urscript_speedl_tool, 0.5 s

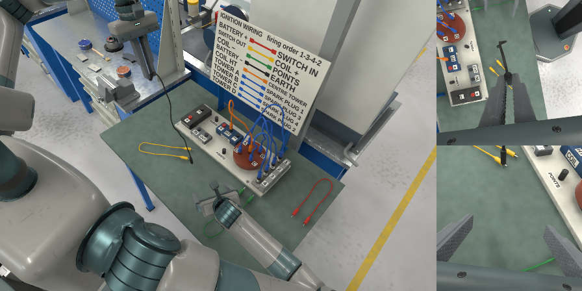R -24 931 484, -24 71 67, 94 0 34, 120. L -214 529 690, 13 97 -20, -74 -3 -67, 11. Base. Camera 1005, 0 80 61, 100 -1 0

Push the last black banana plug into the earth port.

speedl(in_tool([0.000, 0.001, 0.000, 0.00, 0.00, 0.00]), a=5) # right
rq_move(17) # right
speedl(in_tool([0.140, -0.040, 0.082, 0.01, 0.61, 0.06]), a=5) # left
rq_move(255) # left
set_base([0.000, 0.000, 0.000])
